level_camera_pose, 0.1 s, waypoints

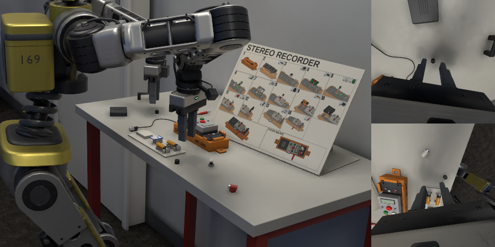R 27 542 1466, 1 100 1, -55 1 -84, 33. L -79 562 1853, 0 100 0, 20 0 98, 33. Base. Camera 615, 1 33 94, 100 -4 0
R507636617501600501445501416033 L480641713500600500520500598033 B500500500

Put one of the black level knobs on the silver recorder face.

R503640607500600500455500411033
